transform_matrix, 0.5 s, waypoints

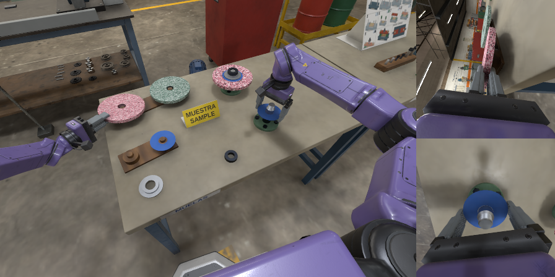R 555 -401 62, 0 0 -100, 88 47 0, 91. L 720 207 47, 65 -75 -12, -8 9 -99, 13. Base. Head -17 52. Camera 122 -22 571, 59 -18 -79, -29 -96 0
right matrix: -0.475 0.880 -0.003 0.555 0.880 0.475 -0.003 -0.401 -0.001 -0.004 -1.000 0.062; gripper: 0.091
left matrix: -0.752 -0.080 0.655 0.720 -0.660 0.090 -0.746 0.207 0.001 -0.993 -0.120 0.047; gripper: 0.013
base: 0.000 0.000 0.000
head: -0.295 0.913

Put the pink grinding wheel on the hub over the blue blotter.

right matrix: -0.475 0.880 -0.004 0.555 0.880 0.475 -0.004 -0.401 -0.002 -0.005 -1.000 0.064; gripper: 0.094
left matrix: -0.754 -0.084 0.652 0.720 -0.657 0.105 -0.746 0.207 -0.005 -0.991 -0.134 0.065; gripper: 0.001
head: -0.292 0.912
